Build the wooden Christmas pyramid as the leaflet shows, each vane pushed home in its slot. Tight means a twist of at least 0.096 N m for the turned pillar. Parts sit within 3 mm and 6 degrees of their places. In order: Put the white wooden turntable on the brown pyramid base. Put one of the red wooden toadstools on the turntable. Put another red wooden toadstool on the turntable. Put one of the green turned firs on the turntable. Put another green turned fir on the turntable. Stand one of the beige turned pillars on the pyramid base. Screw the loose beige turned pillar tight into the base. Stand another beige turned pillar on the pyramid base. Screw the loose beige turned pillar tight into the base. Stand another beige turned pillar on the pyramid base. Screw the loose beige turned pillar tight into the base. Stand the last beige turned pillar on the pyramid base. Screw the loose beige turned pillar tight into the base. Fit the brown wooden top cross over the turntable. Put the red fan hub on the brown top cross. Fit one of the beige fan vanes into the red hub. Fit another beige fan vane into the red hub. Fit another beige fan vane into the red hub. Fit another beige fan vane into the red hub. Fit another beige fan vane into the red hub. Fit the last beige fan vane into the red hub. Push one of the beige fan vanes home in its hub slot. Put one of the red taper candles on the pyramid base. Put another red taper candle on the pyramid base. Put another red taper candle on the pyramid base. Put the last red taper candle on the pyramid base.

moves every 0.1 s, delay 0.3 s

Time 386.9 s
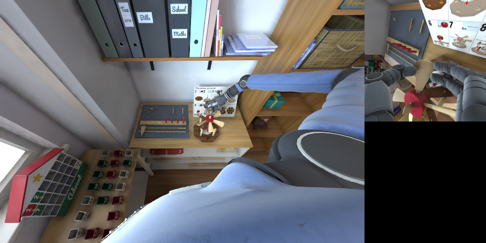C554 R557693425439579505578558523033t500470659i515527660m485523660e661567340 E477553

R499499496
R499498496t500507496i500496499m500497499
hold
hold
hold
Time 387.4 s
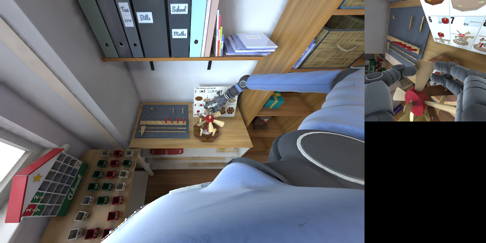C554 R556694423439579503578559522033t500470659i515527660m485523660e661568340 E477553

hold
hold
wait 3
R503499501499503499500
R507500502498508499500
R511499501499514499500
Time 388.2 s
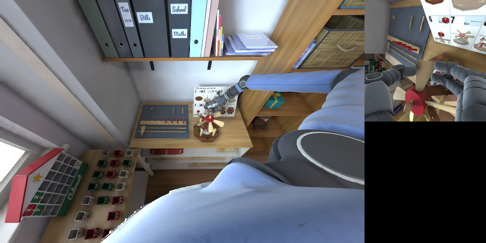C554 R556694423439579503578559522033t500470659i515528661m485524660e661568340 E477553

R515498497500518500500
R519498493501523500500
R520498490501527500500
R521498487501530500500
R521498486500531500500
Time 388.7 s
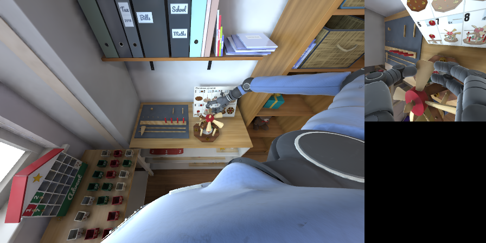C554 R562694423442580514581558503033t500470659i515528661m485524660e665566335 E477553

R519499484500530500500t500505498m500495498
R516499482501528500500
R513499482501525500500
R510498484501522500500
R506498488500516500500
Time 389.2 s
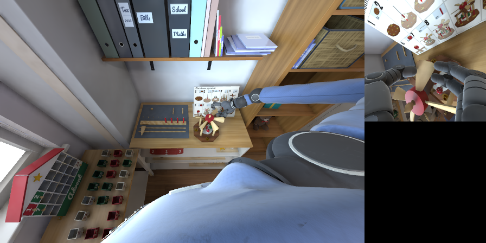C554 R572694419455580540573558465033t500470659i515528661m485524660e674561322 E477553

R503498492500510499500t500504498i500496498m500497498
R501499496500505499500t500501499i500499499m500499499
R500499498t500499500i500501500m500501500
Rt500498500i500503500m500503500
Rt500496500i500504500m500504500
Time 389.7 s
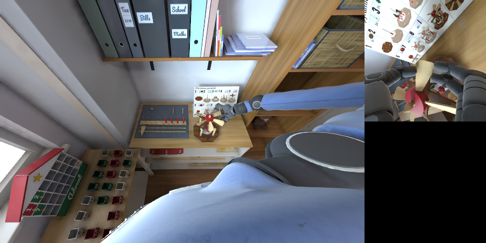C554 R578694412472580553557558442033t500470659i515527661m485524660e676559318 E477553

Rt500496500i500504500m500508500
Rt500498500m500506500
hold
R500497499t500499500i500502500m500503500
R506494499
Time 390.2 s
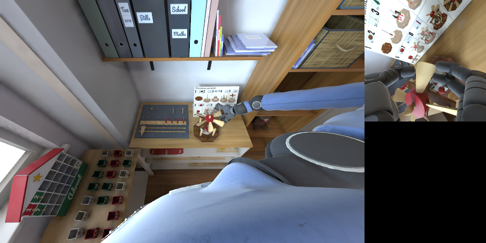C554 R578694412473580553556558441042t500466659i515531661m485529660e676559318 E477553

R510489499
R506487500498500498500
R495485502495499496500i500500499
R478481506494497494500
R463475509495494493500
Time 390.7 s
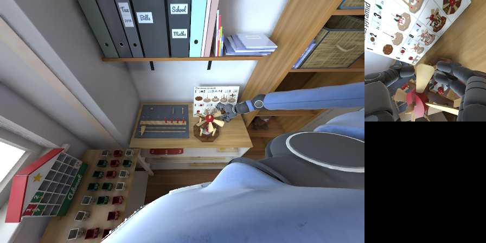C554 R581692412473580553557558441046t500465659i515533661m485533660e677558316 E477553

R450472511495492492500
R442471511496491492500e470512547
R437472510496490492500e463512553
R432472510497489491500e455511559
R430476509497489492500
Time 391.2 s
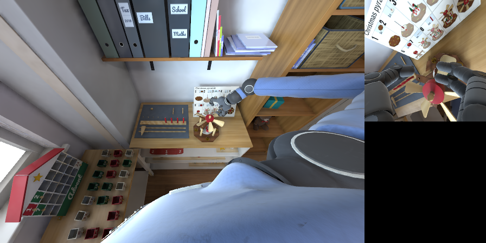C554 R565681416478587543567546442046t500465659i515533660m485533660e672561325 E477553

R433483506496489492500
R432488502496489492500
R431491501497489493500
R431496498496489493500e434506548
R432499496496490493500e432504544
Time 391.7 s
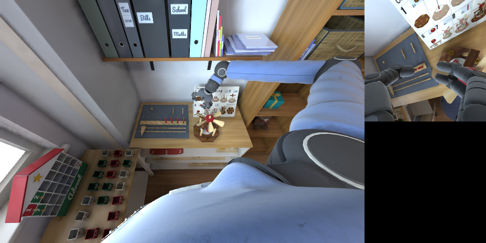C554 R532671420482592534583533455046t500465659i515533660m485533660e649567353 E477553

R432503494497490494500e431506538
R433506493497491495500e433507532
R433508491496491495500e430503529
R433509490496492496500e426483528
R434511490496492496500e426478524
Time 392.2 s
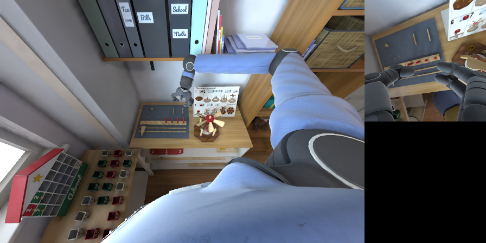C554 R496671419487596525593520470046t500465659i515533660m485533660e615570377 E477553

R435511490497493497500e429490517
R436513489497493498500
R437515489497493498500
R438518489497493498500
R438522488497494498500
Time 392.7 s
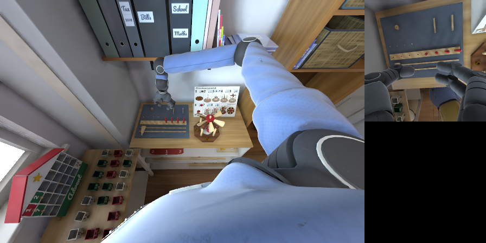C554 R462677414492598516598511483046t500465659i515533660m485533660e576565391 E477553

R441529488497493499500
R445535488497492499500
R452542491497491498500
R458548491498491498500
R468553493498491498500
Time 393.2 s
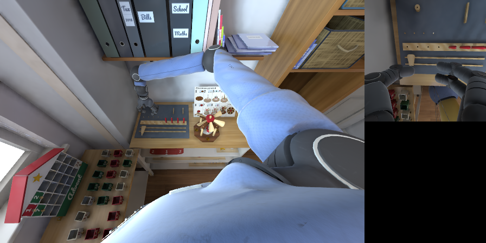C554 R431691409494599508600506495046t500465659i515533660m485533660e541573391 E477553

R477554495498491498500
R487550497499491499500
R492543498499493499500e476528482
R498535499500494499500e482524485
R499527499500496500500
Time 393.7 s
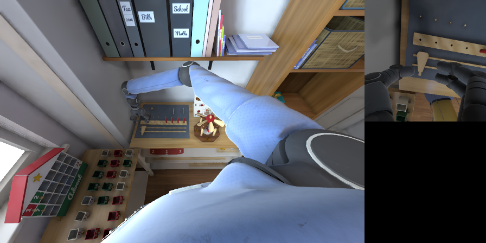C554 R413717406498600502599502511046t500465659i515533660m485533660e513587383 E477553

R501519499500498500500
R501512498
R500505498
R500501500501500500500
hold
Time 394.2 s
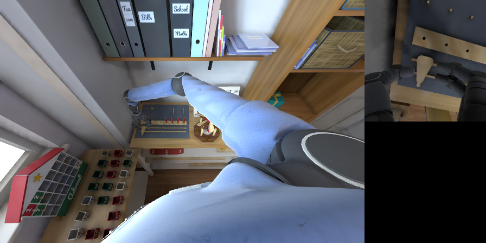C554 R412733405499600500598501519046t500465659i515533660m485533660e504597376 E477553

hold
R500498499
hold
R500499499
R500502498
R500506498
R500508498
R500508498
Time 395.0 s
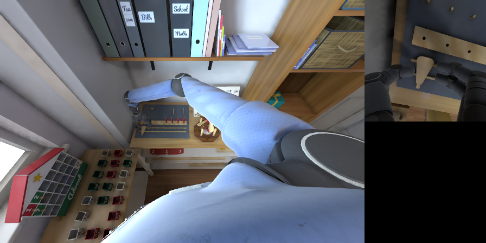C554 R412734406499600500598501519046t500465659i515533660m485533660e504598376 E477553

R500507498
R500506498
R500503498
Rt500502500i500496500m500496500
Rt500503500i500495500m500495500
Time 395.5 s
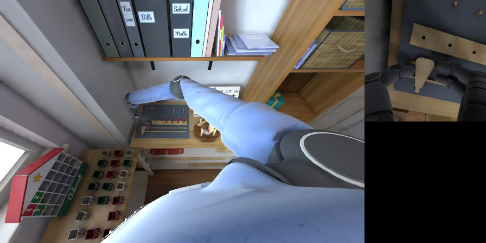C554 R412739406500600500598500519046t500465659i515533660m485533660e502601374 E477553

Rt500505500m500495500
Rt500506500i500495500m500495500
Ri500495500m500495500
Rt500499500i500500501m500495500
Rm500495500
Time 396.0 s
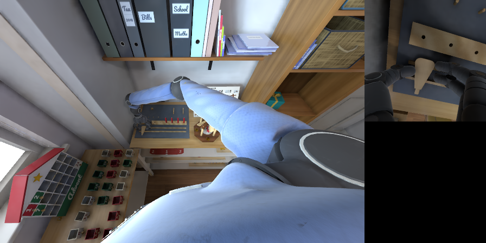C554 R412740405499600500598501519039t500468659i515529660m485529660e502601374 E477553

Ri500500499m500495500
Rm500495500
Rm500495500
Rm500495500
Rt500503499i500499500m500499499
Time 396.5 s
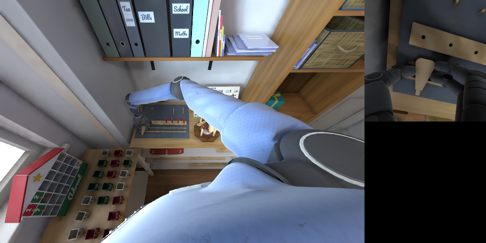C554 R412740406499600500598500519034t500469659i515529660m485522660e502601374 E477553

Rt500505499i500498500m500499499
Rt500506498
Ri500497500m500497499
Rt500505498i500496499m500496498
hold
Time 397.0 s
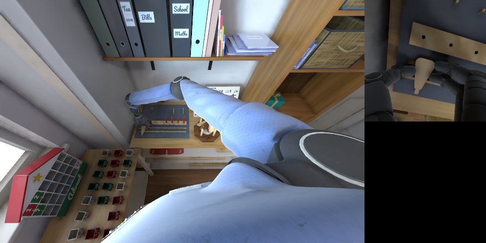C554 R412740405499600500598501519033t500469659i515528660m485520660e502601374 E477553

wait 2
R500496499
R500492499
R500487499
R501483499500500501500
R502473499
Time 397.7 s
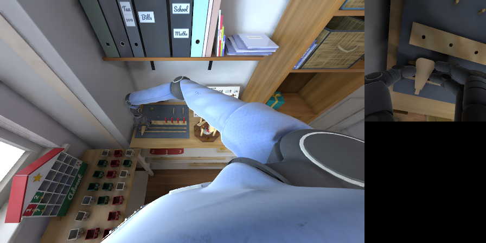C554 R412739405499600500598501519032t500470659i515529660m485520660e502601374 E477553

R504462499500501501500
R509450499500501502500
R517443499500501503500t500506498
R526441499500500504500i500495498m500495498
R534444498500500504500
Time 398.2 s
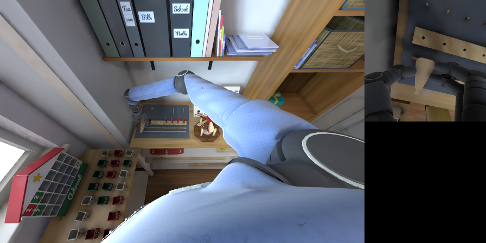C554 R413728405498600501598502519032t500470659i515528660m485520660e509595379 E477553

R543451499500500504500
R550458499500500504500t500507497
R555466499500500504500
R559473499500499504500
R562478501500499505500
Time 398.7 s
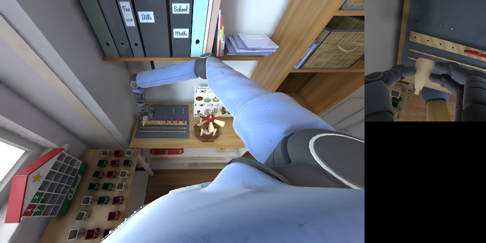C554 R427699405490600503598509518032t500470659i515528660m485520660e536579390 E477553

R563481502499499505500
R564485503499499505500
R564487504499499506500
R564489506500500507500
R564491509500500507500e576494472
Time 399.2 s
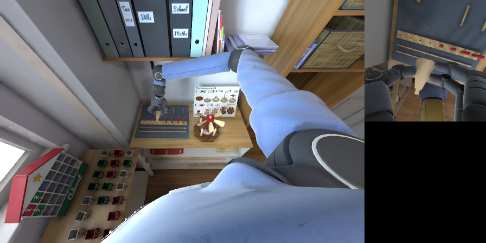C554 R458686406481598504597517519032t500470659i515528660m485520660e576572390 E477553

R564494511499500507500e570494469
R563496513499500507500t500506497m500496498e566496466
R563499515499500508500t500507497e561498464
R562503516500501508500t500506498i500496499e557499462
R562506518500501508500m500497499e550499463
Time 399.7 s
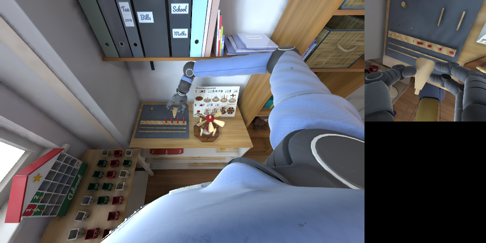C554 R491681410470595504594529520032t500470659i515528660m485520660e616569377 E477553

R561508518501502508500t500505498e543499465
R561511519501502507500e538498467
R559512518501502507500
R554512516501502507500
R548511515502501507500
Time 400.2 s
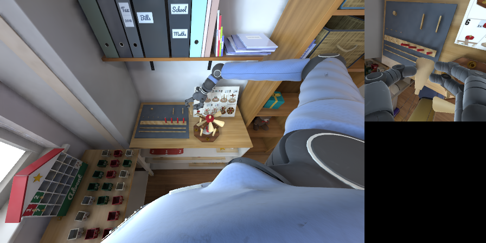C554 R523683420457590504589542519032t500470659i515529660m485520660e644567358 E477553

R540510511503500506500
R532509508503500505500
R524507504503499505500
R516504500504498505500
R508502494
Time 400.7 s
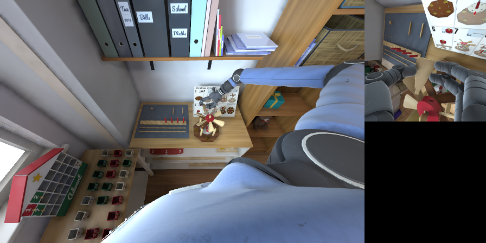C554 R550689429446584507583552518032t500470659i515528660m485520661e657567345 E477553

R503500491
hold
hold
R498498498
hold
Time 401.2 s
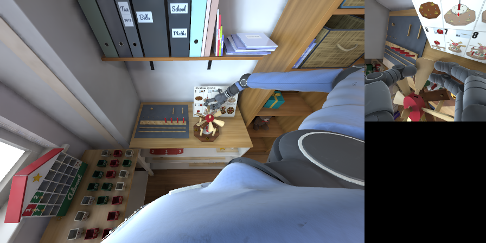C554 R558692429441580510580556522032t500470659i515528660m485520661e661567340 E477553

hold
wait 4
R499499498500499500500
R499500497500498500500
R498500496
R499500496
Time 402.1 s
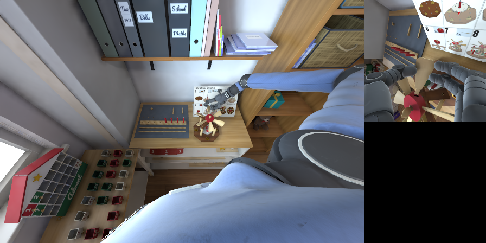C554 R558692428441580510580556522032t500470659i515528660m485520661e661567340 E477553

R499499496
hold
R499498497
R500498497
R500498496
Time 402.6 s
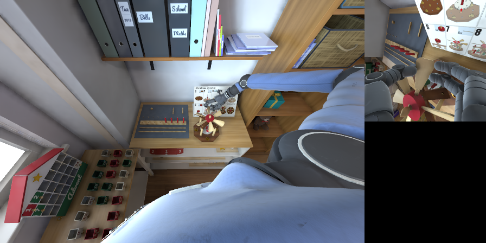C554 R557693427441580509579556523032t500470659i515528660m485520661e661567340 E477553

hold
R499499497
R499499497
R499498496501499500500
hold
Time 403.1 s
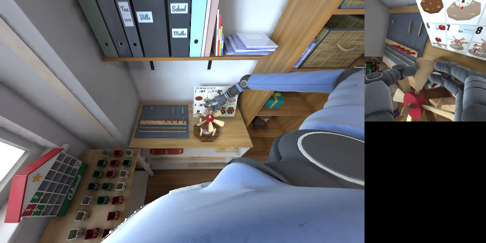C554 R557693426441580509579556523032t500470659i515528660m485520661e662567339 E477553

R500498496
R499499496500499499500
R499499496
R498499496499499500500
R499499496
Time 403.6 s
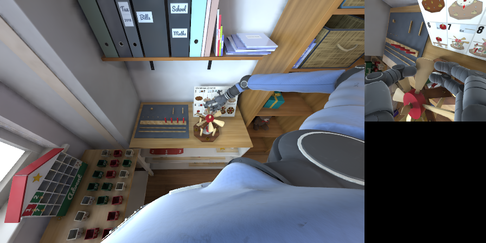C554 R557693425440580509579556525032t500470659i515529660m485520661e662567339 E477553

R499500496499499500500
R499500496498499500500
R499500496498500501500
R500499496
R500499495499500501500
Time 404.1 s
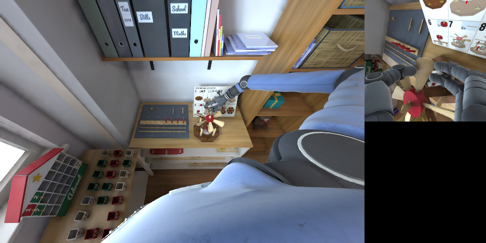C554 R557693423441580507579556525032t500470659i515528660m485520661e662567339 E477553

R499498495
R499499496
hold
hold
hold
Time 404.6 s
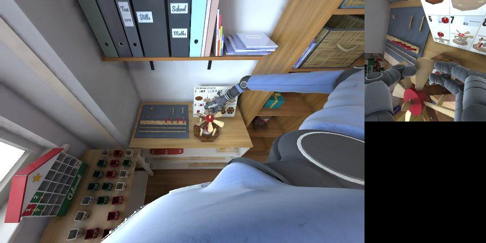C554 R557694422439579504578558524032t500470659i515528660m485520661e662567339 E477553

hold
R500498498
R500498497
hold
R499498499
Rt500506497i500496498
hold
